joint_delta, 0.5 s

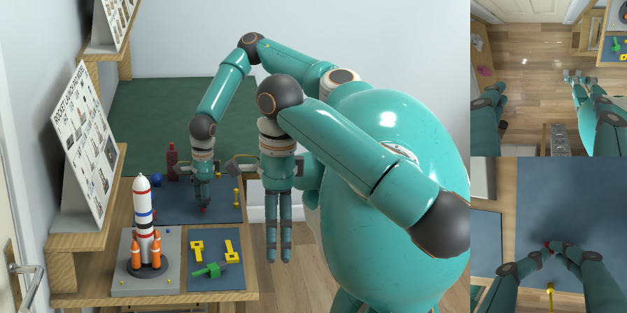R joints 99 74 -106 117 87 -59 138, 407 -262 34, 0 0 -100, 25 -97 0, 1, tips 0 -5 143, 12 9 144, -12 18 147. L joints 129 117 -78 124 -56 113 -50, 259 391 369, 0 0 -100, 0 -100 0, 126, tips 0 75 145, 12 -74 147, -12 -74 147. Torso joints 463. Base. Camera 338 1277 941, -1 -90 -44, -100 1 0

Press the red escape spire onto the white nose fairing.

R500500500500500500500499t500511496i500489495m500501500 B500500500
